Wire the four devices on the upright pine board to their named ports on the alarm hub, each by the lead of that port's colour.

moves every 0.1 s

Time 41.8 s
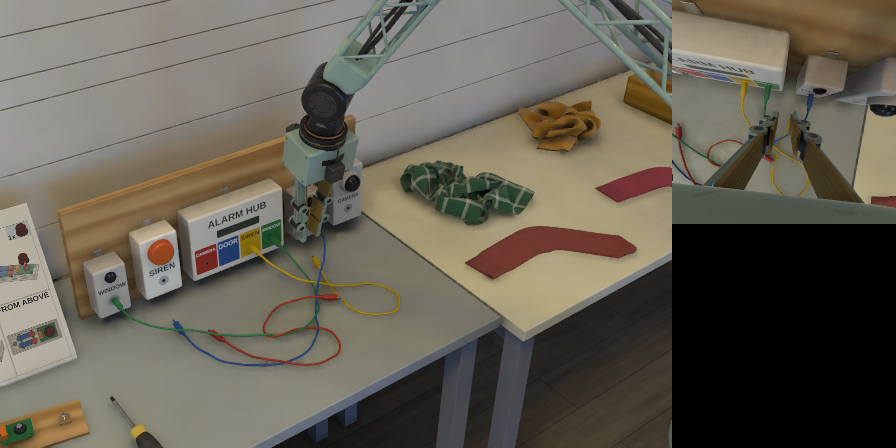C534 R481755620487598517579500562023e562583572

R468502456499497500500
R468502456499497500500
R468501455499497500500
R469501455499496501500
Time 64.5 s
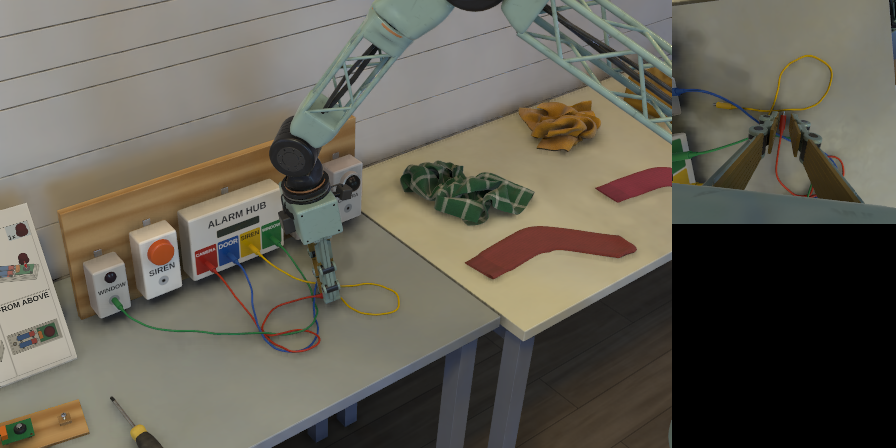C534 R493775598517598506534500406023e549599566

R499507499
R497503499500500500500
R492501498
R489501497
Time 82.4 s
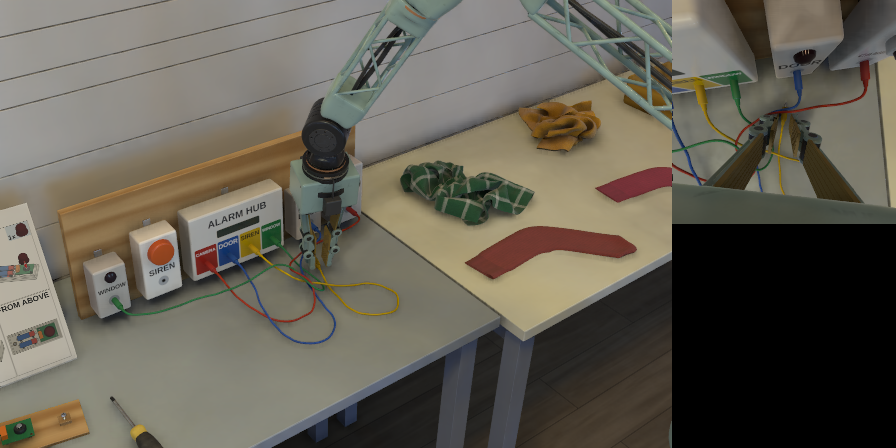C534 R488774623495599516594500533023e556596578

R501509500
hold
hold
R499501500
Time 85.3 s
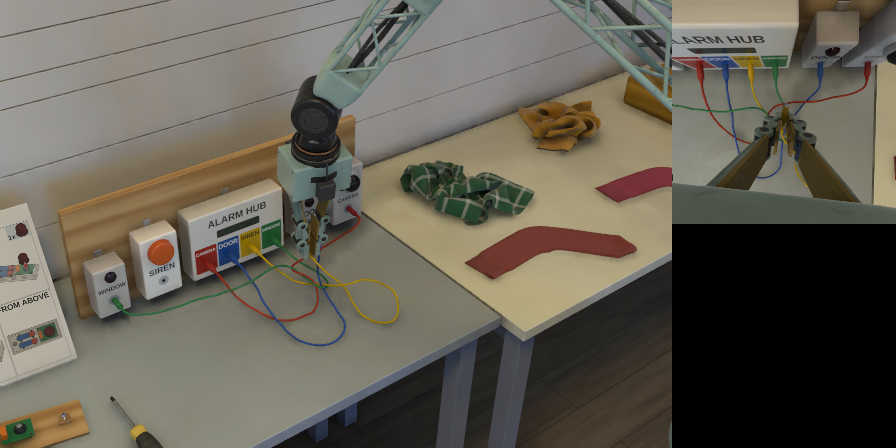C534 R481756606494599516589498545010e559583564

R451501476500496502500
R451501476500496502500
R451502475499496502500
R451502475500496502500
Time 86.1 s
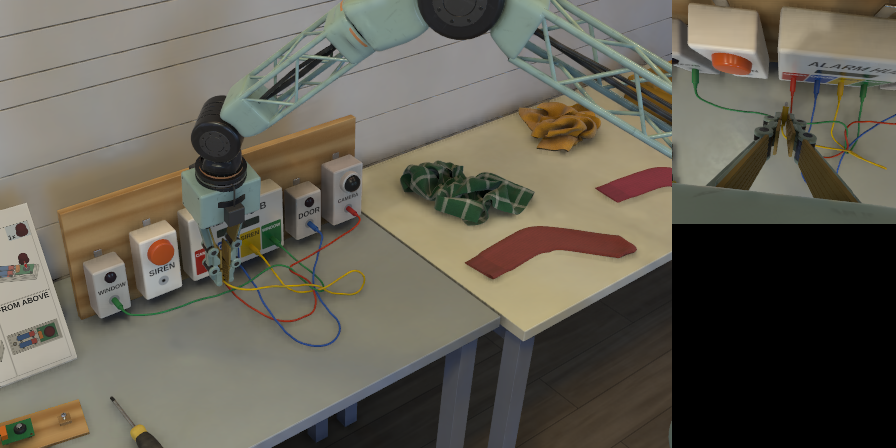C534 R440756585493599514584498555010e540605550

R455503479500496502500
R461508488500497503500
R470513498500498503500
R481514505
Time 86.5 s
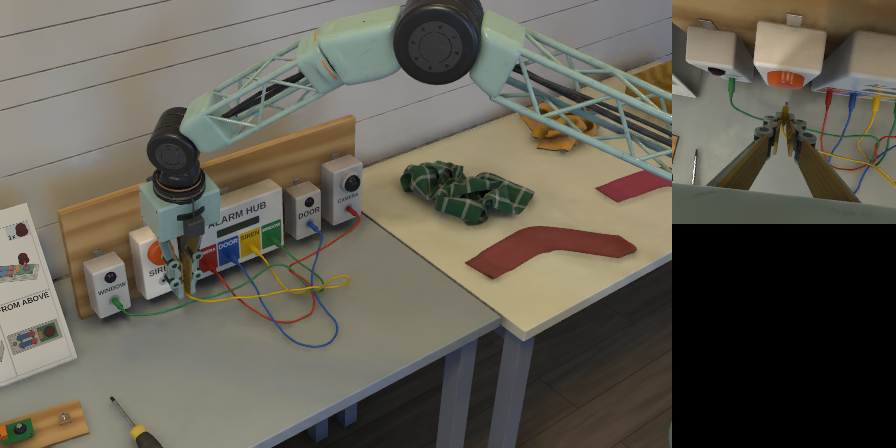C534 R423759579492599514581498558010e532620546

R491511507
R496506506
R498504503
hold
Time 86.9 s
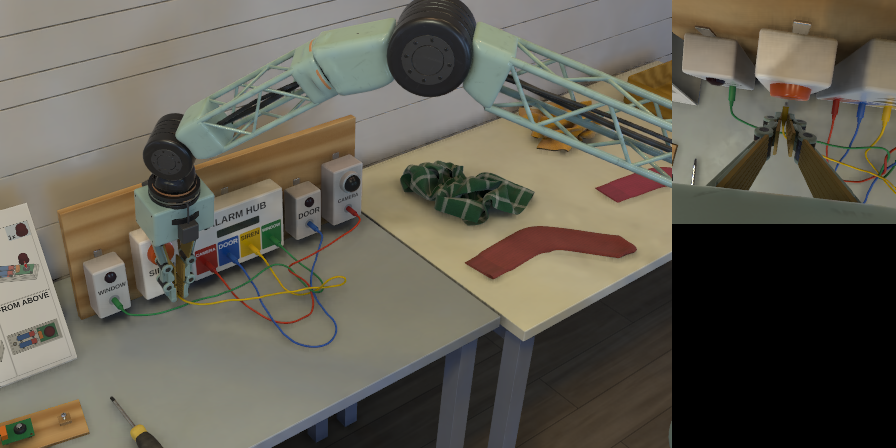C534 R420763582490599514581500558010e531624548

hold
hold
hold
R497500504
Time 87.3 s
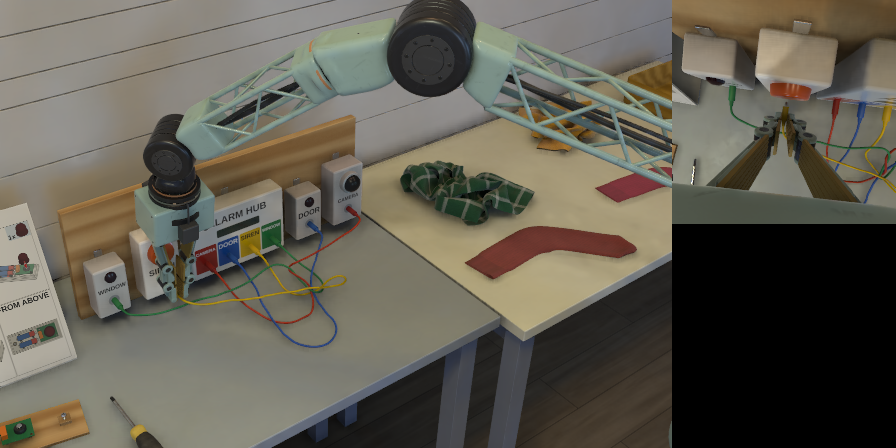C534 R420763582490598514581500558010e531624548

R495500508
R494501509
R495501507
R495500507
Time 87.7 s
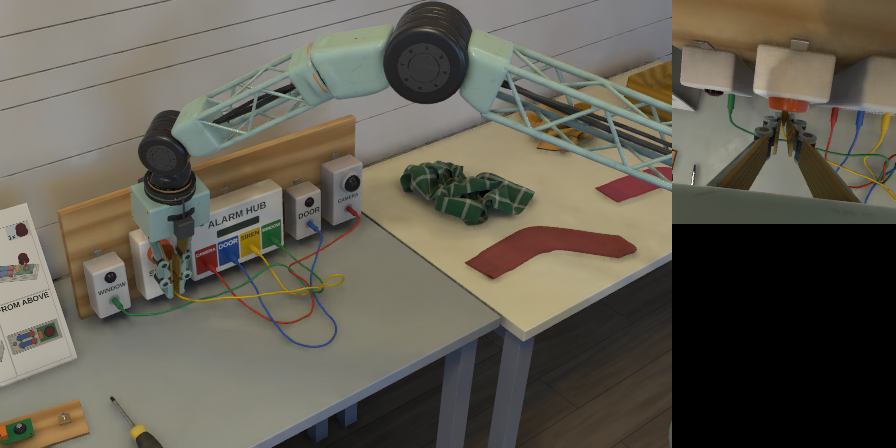C534 R418763585490599514581500558010e530628550

R495501508
R494501509
R493501510
R493501510
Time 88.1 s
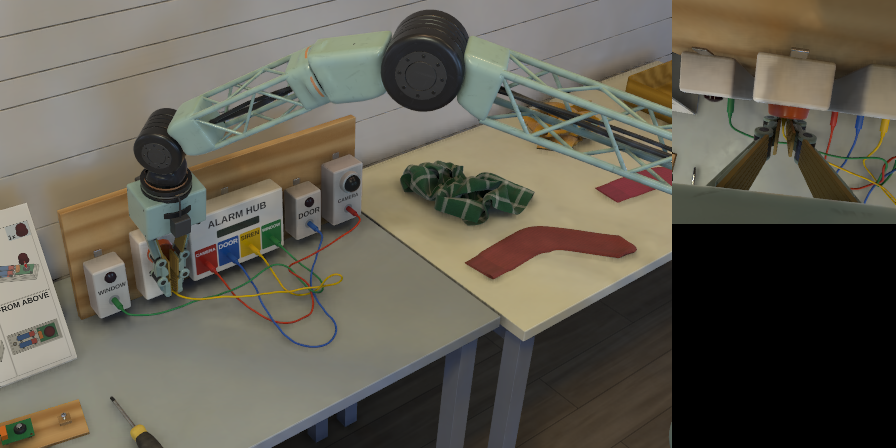C534 R417763586491599513581499558010e529631551

R493501509501499502500
hold
hold
R497501504
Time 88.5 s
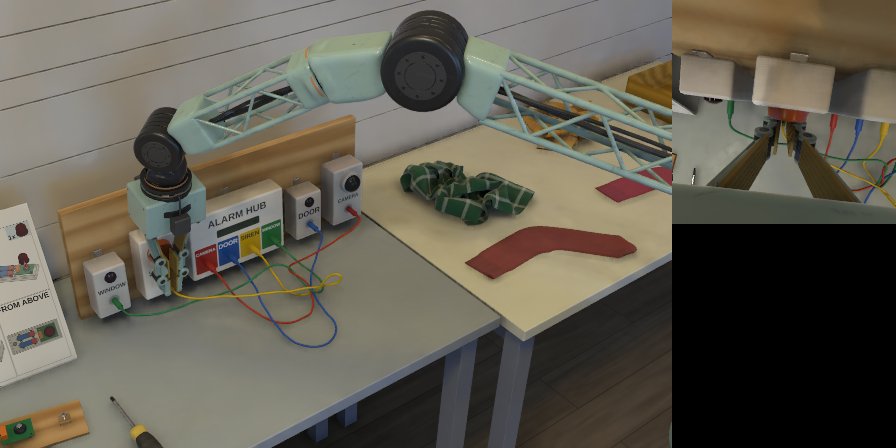C534 R417763587491599513581500559010e529632551

R500501501
R501501500
R501500500
hold
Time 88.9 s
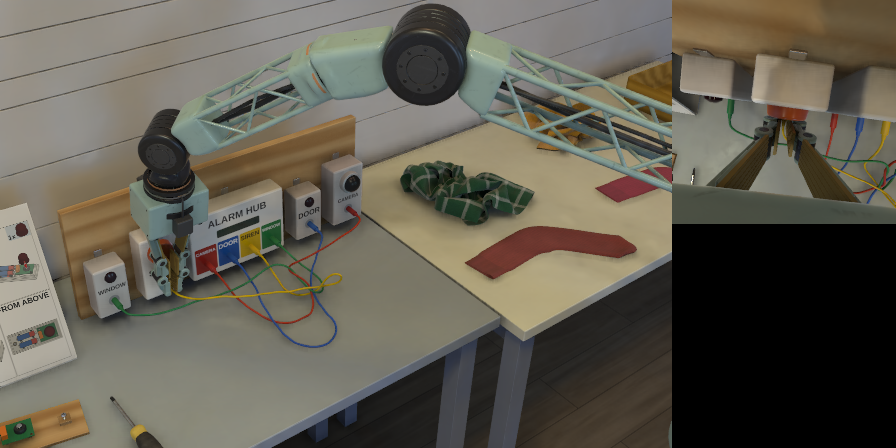C534 R417763587489598514581501559010e530629551

hold
R501500501500500499513
hold
hold
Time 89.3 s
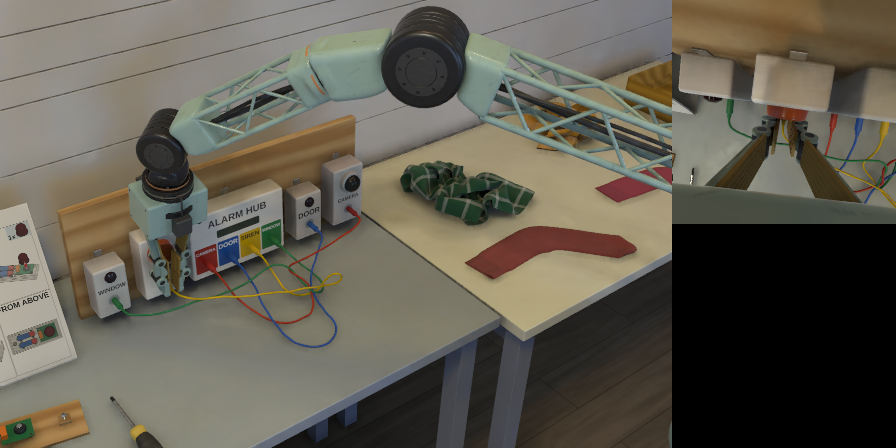C534 R417763587490599514581500559022e530630551

R500499500
hold
hold
hold
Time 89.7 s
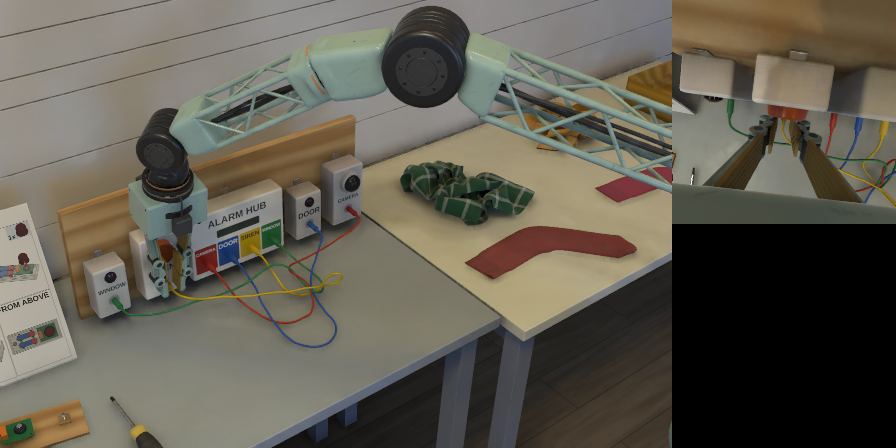C534 R417763587490599514581500559023e530630551

R502495497
R505489493
R510478486
R514470480500500500540
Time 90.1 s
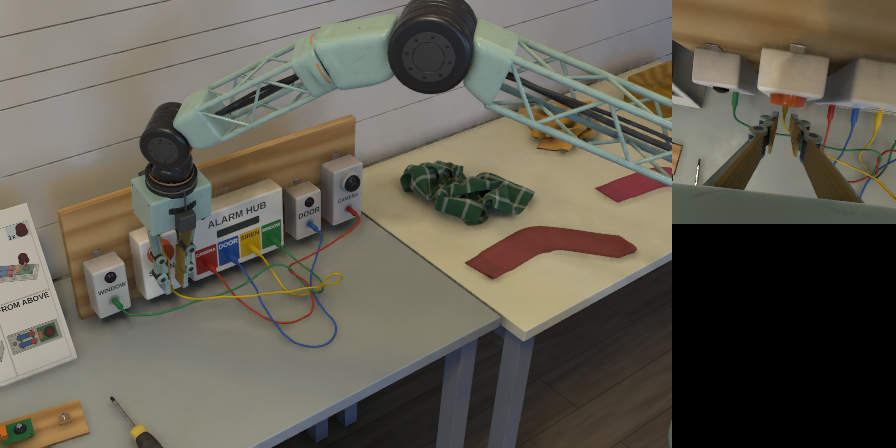C534 R420757583490598514581500559023e531623549

R518463475500501500540
R520462472500501499540
R521463470500500499540
R522463470499500498540
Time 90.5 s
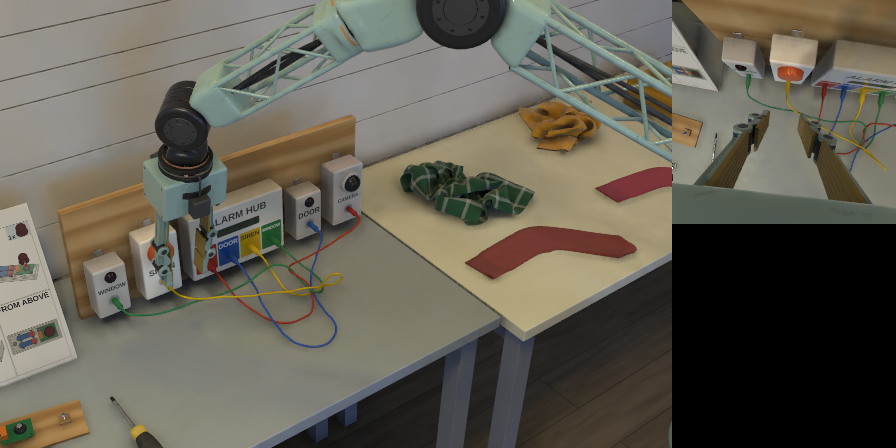C534 R428741571488598515581501559065e539603541

R520466473499500498540
R515474479499500498540
R510483486499500498540
R504491493499500498540
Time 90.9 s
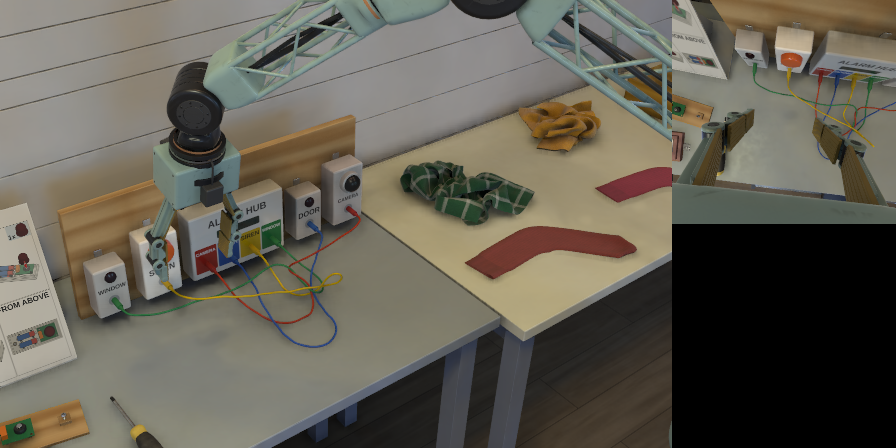C534 R434730563488598514581501559123e546590536

R501498497499500498540
R500500499499500498540
R500500500500500499532
hold
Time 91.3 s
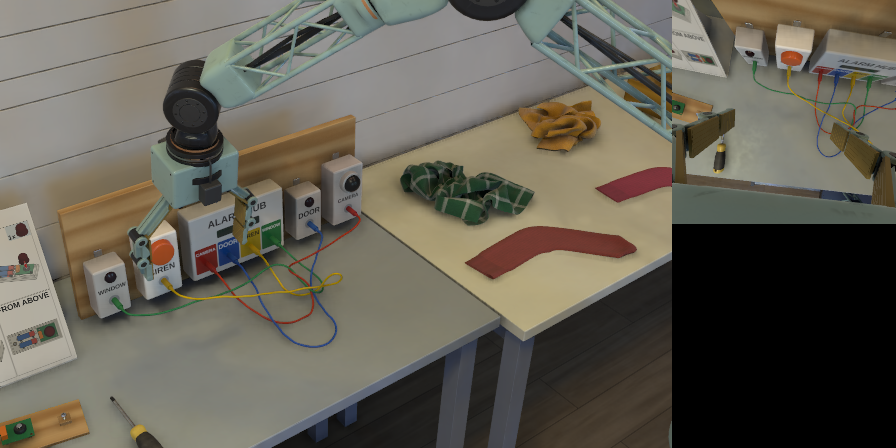C534 R434730562490598514581500559176e546590535

hold
hold
hold
hold
